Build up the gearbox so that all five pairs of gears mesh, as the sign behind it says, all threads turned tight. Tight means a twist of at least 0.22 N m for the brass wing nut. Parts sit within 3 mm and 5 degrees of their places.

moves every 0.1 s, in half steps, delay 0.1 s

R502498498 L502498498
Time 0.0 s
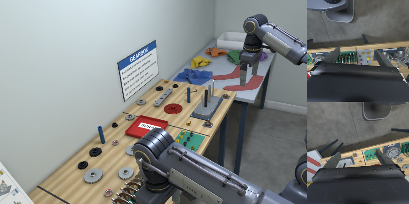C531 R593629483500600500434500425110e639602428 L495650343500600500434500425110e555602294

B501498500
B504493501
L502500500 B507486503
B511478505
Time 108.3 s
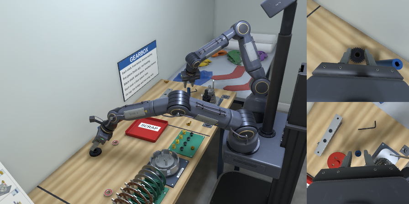C531 R543690595493591540598500517037e616607593 L407708486434576500500500600042e517640464

hold
hold
R502524500 L502516500
R502548500 L500534502
R502548500500498500500 L500540502
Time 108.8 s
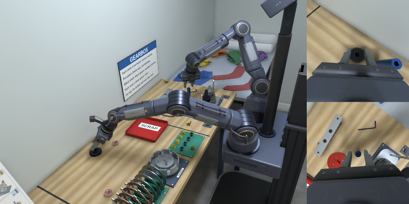C531 R543694595493591540598500517037e614608594 L407710486435576500500499600042e516641465

R504530500 L502526502
R504512500 L504510498
hold
hold
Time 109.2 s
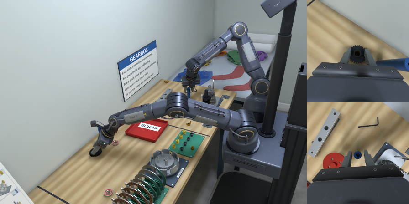C531 R543699595493591540598500518037e613609594 L406715486434575500500499600042e516643465

hold
R502498500500500500463 L502498502500500500460
L502498502500500500460
L502496500500500500460
L504496500500500502466
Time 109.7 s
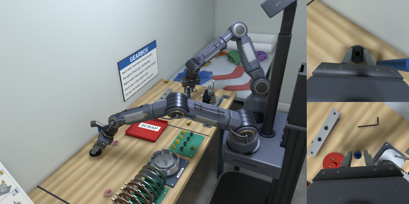C531 R543699595493591540598500518037e612609594 L406715486435576500500500600025e516643465

hold
hold
hold
hold
R510488505 L510484503
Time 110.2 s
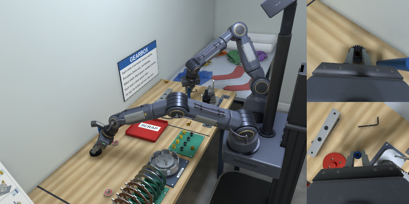C531 R542699595493591540598500518021e612609594 L407715486434575500500500600025e516642465

R519468511 L521462508
R538448525 L547446518500504500500
R561440541 L580450528498508500500
R578440554 L604460536498510500500
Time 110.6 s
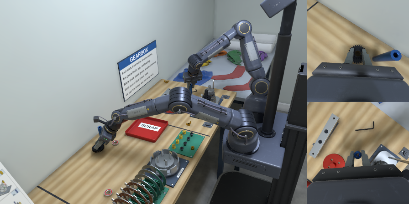C531 R549691600493591540598500518021e624605594 L415708489434575502503500600025e522632465

R584444558 L611466539500510500500
R584448558 L611472539500512500500
R586450559500502500500 L611474539500512500500
R588452559 L611474539500512498500
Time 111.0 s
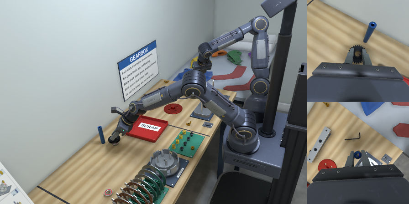C531 R564681610493591540598500518021e640602592 L435703496434575506509500600025e533619465

R588452561 L611472539500514498500
R586454559 L609474538500514500500
R586452561 L611474543500514500500
R584452558 L609474542500514500500
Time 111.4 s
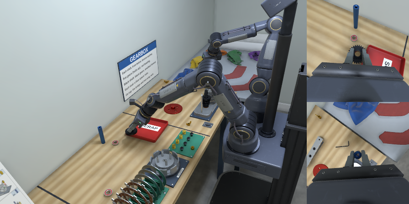C531 R584671624493591540598500518021e663601582 L460697505435575513520500598025e551606463

R584452558 L609472542500514500500
R584454556 L609472544500516500500
R582456554 L609472548500516500500
R567462545 L605472550500516500500
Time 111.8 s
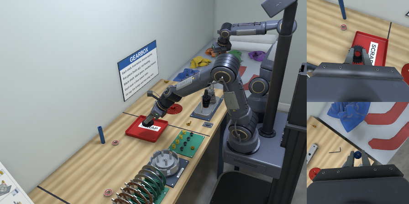C531 R598663634492591540598500518021e671602575 L479692512437575519529500596025e562603459

R551470536 L606472552500516498500
R534480523 L606470552500514498500
L604470554500514500500
L602470558500516500500
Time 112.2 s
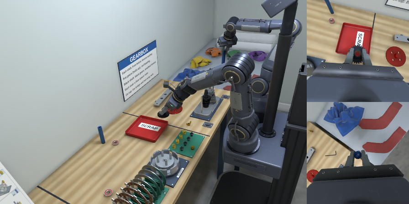C531 R608657641493591540598500518021e675603571 L500687523439575525538500592025e571601453

L602468562500516500500
L601468564500516500500
L597468564500514500500
L595468567500514500500
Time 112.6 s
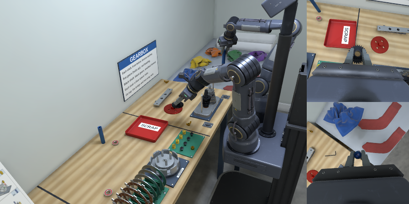C531 R608657641493591540598500518021e675603571 L521681535442575531548501588025e575601450

L595466571500514500500
L595468573500514498500
L595468571500514498500
L591468569502512500500
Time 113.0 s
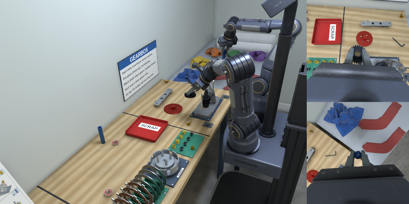C531 R608657641493591540598500518021e675603571 L542674551446576537557501582025e572600457

L593468569502512500500
L589480567500510500500
L584504562500510500500
L561528547
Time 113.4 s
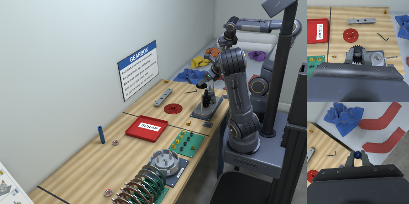C531 R608657641493591540598500518021e675603571 L558670563448576540562501578025e569599467

L534542525502504500500
L512536505
hold
hold
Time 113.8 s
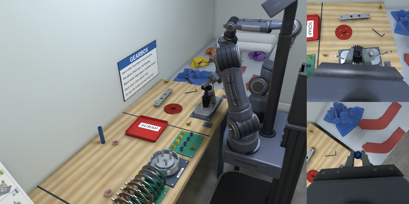C531 R608658641493591540598500518021e675603571 L564677569449575542564500577025e568599478

hold
L500498498
hold
R500498496 L498500496
R498498494 L496500494
hold
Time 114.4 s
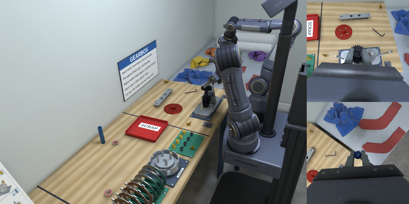C531 R608658641493591540598500518021e675603571 L564678568449575542564500577025e568599478

hold
hold
L502500498
L502504498
L502510498
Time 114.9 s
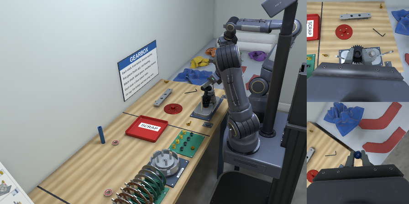C531 R607658641493591540598500518021e675603571 L564678568449575542564500577025e568599478

L502516498
L500522498
L500528498
L502536498
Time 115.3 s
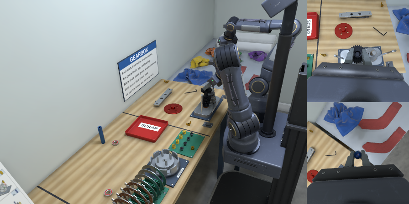C531 R607658641493591540598500518021e675603571 L564683568449575542564500577025e568599481

L502538498
L502530498
L500518498
hold
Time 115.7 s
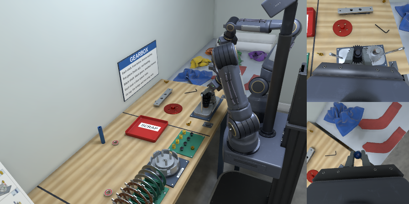C531 R607658641493591540598500518021e675603571 L564689568449575542564500577025e567600484

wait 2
L502498498
hold
L502500498500500500526
hold
L500498498
hold
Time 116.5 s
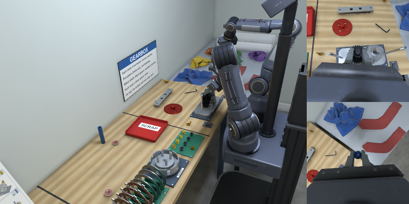C531 R607658641493591540598500518021e675603571 L564690568449575542564500577025e567600485

hold
hold
L500484496
L498458496
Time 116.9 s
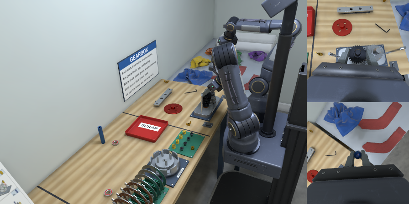C531 R607658641493591540598500518021e675603571 L564690568449575542564500577051e567600485

L481438489500498500500
L452430474500496498500
L423446460498492498500
R500496498 L405470451498488498500
